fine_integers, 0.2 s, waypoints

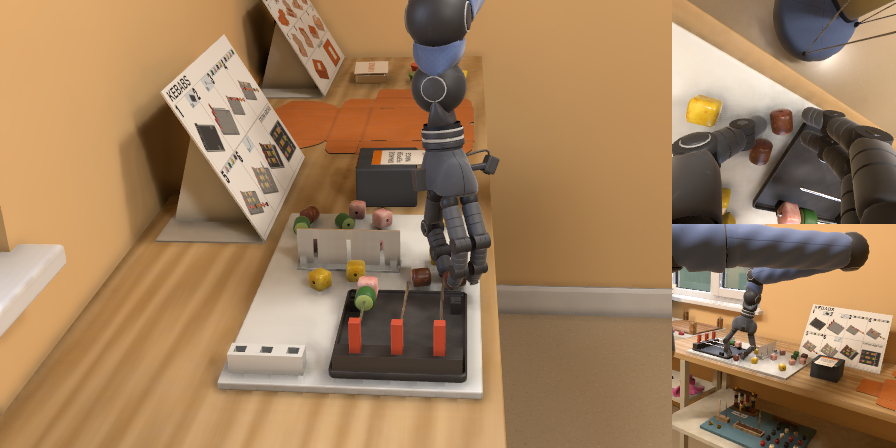R 531 31 45, -14 14 -98, -70 69 20, 39, tips 0 -31 177, 15 30 178, -15 31 178. Base. Camera 147 1182 651, 41 -82 -40, -90 -43 -4
53092,3085,4539,11768,-28175,-2869,3932,0,-3123,17659,1517,2979,17792,-1517,3137,17815,0,0,0

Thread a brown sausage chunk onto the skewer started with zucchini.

53067,3042,6433,11762,-28182,-2756,3983,0,-3157,17667,1517,2986,17809,-1517,3071,17816,2,3,0
